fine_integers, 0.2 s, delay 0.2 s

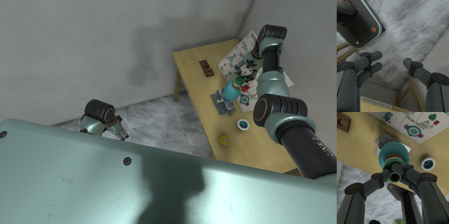R 655 -263 995, 0 0 -100, -52 -85 0, 7, tips 0 -12 145, 12 6 145, -12 18 146. L 271 279 918, 0 0 -100, 62 79 0, 36, tips 0 27 145, 12 -27 147, -12 -26 146. Base. Camera 113 12 1605, 41 8 -91, 20 -98 0
65457,-26292,99545,30219,-8540,60,720,0,-1226,14457,1151,647,14493,-1152,1760,14645,27085,27905,91832,-10252,-29671,17,3628,0,2695,14505,1152,-2655,14664,-1151,-2631,14637,0,0,0

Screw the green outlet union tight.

65532,-26284,99534,30335,-8059,7,0,0,1406,12979,1151,-497,13962,-1151,-943,13345,27079,27898,91836,-10252,-29669,2,3624,0,2681,14497,1152,-2665,14658,-1152,-2641,14631,-3,-23,3
